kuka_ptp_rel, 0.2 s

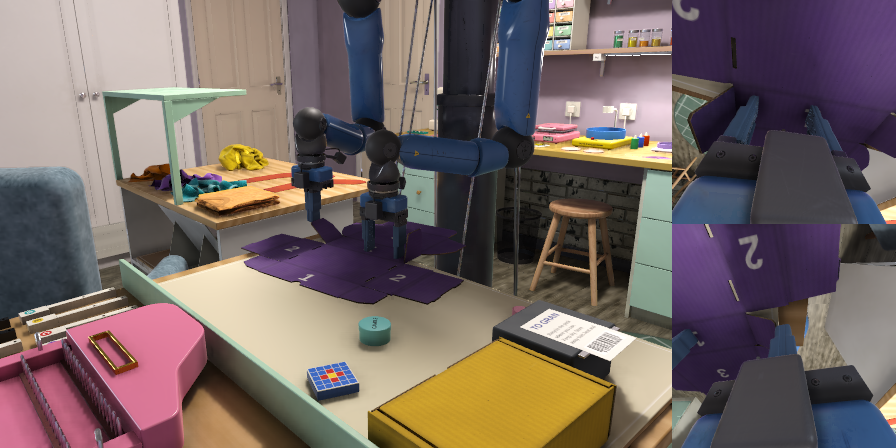R joints -12 -11 120 0 -108 12, 371 -161 64, 0 0 -100, 0 -100 0, 0. L joints -31 -5 107 -1 -101 31, 374 51 24, 0 0 -100, 0 -100 0, 70. Torso joints 683. Base. Camera 1289 713 423, -72 -63 -29, -65 76 -3

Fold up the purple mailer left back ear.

R: PTP_REL {A1 0.51, A2 0.07, A3 0.13, A4 0.03, A5 -0.20, A6 -0.50}
